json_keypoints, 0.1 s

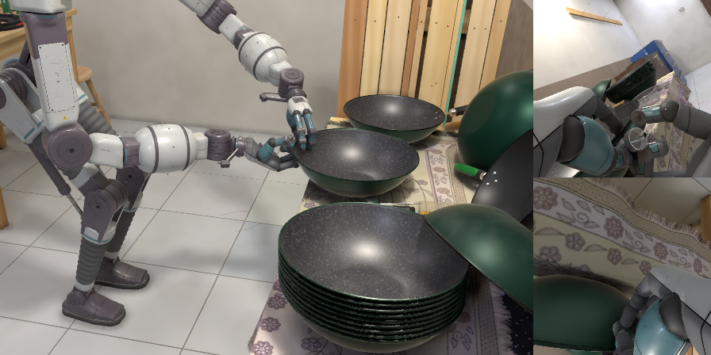R 665 82 636, 87 0 50, 46 40 -79, 0, tips 24 43 133, 27 73 136, 8 55 93. L 672 106 630, 25 -48 -84, -37 75 -54, 3, tips 24 -58 153, 30 -96 155, 3 -67 151. Base. Camera 923 -1478 1347, -20 87 -46, 97 23 2
{"right": {"points": [561.3, 82.1, 575.6, 660.6, 77.6, 643.6, 670.0, 85.8, 627.4], "thumb": [23.9, 43.1, 133.2], "index": [26.9, 73.4, 135.7], "middle": [8.1, 54.6, 92.8]}, "left": {"points": [642.0, 163.5, 730.6, 667.4, 114.5, 623.4, 676.1, 96.9, 636.0], "thumb": [24.0, -57.7, 152.8], "index": [30.3, -95.7, 154.8], "middle": [2.5, -67.2, 151.4]}, "base": [0.0, 0.0, 0.000]}

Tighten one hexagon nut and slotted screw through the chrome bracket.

{"right": {"points": [562.4, 81.9, 576.5, 661.6, 77.7, 644.7, 671.0, 85.9, 628.3], "thumb": [23.7, 42.8, 133.5], "index": [26.9, 73.3, 135.7], "middle": [8.0, 54.7, 93.0]}, "left": {"points": [642.2, 163.3, 730.5, 668.3, 113.1, 624.2, 675.7, 98.0, 635.0], "thumb": [22.2, -61.3, 150.9], "index": [30.9, -91.2, 154.5], "middle": [3.4, -64.2, 150.6]}, "base": [-0.1, 0.0, 0.000]}
